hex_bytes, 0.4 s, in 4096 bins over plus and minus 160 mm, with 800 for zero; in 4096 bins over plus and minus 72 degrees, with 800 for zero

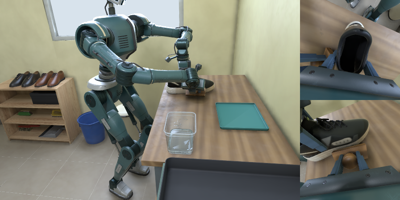R 214 470 1115, 24 65 73, 95 2 -32, 37. L 160 443 1213, 0 100 1, 6 -1 100, 70. Base. Camera 517, -3 42 91, 100 7 0

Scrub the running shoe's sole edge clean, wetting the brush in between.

77B38174C80284E7FDFFF80080080080080080072E800800800
